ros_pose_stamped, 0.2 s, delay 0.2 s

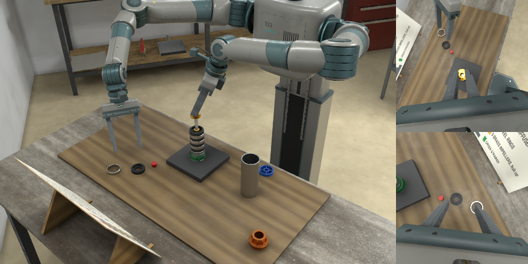R 740 -241 1005, 22 32 -92, 82 -57 -1, 77. L 566 -61 1140, 18 -35 -92, -89 -46 0, 18. Base. Camera 1461 748 1913, -60 -54 -58, -65 76 -4
right_pose: {position: {x: 0.7402, y: -0.2414, z: 1.0055}, orientation: {x: -0.869, y: -0.453, z: -0.173, w: 0.094}}
right_gripper: {position: 0.0767}
left_pose: {position: {x: 0.5661, y: -0.0614, z: 1.1396}, orientation: {x: 0.837, y: -0.509, z: 0.171, w: 0.106}}
left_gripper: {position: 0.0178}
base: {forward: 0.0000, left: 0.0000, turn_left: 0.000}

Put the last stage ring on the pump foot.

right_pose: {position: {x: 0.7952, y: -0.2741, z: 0.9508}, orientation: {x: -0.869, y: -0.452, z: -0.177, w: 0.090}}
left_pose: {position: {x: 0.5659, y: -0.0613, z: 1.1399}, orientation: {x: 0.837, y: -0.510, z: 0.170, w: 0.106}}
left_gripper: {position: 0.0095}
